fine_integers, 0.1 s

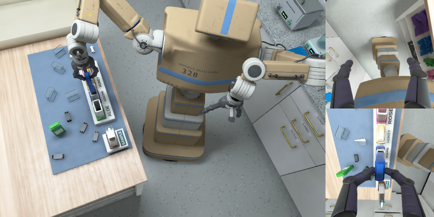R 154 -521 269, 0 -1 -100, -44 90 -1, 17, tips 0 -17 146, 0 17 146. L 271 85 310, 0 0 -100, 0 -100 0, 126, tips 0 75 146, 0 -74 147. Base. Camera 703 -227 1269, -40 5 -91, -9 99 10
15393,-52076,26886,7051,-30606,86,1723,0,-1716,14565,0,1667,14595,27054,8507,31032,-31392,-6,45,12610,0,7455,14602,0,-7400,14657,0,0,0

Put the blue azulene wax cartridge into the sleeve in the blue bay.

15341,-51936,26423,7038,-30591,13,259,0,-244,13975,0,-524,13702,27034,8490,31041,-31393,-7,32,12610,0,7455,14602,0,-7400,14657,16,4,1
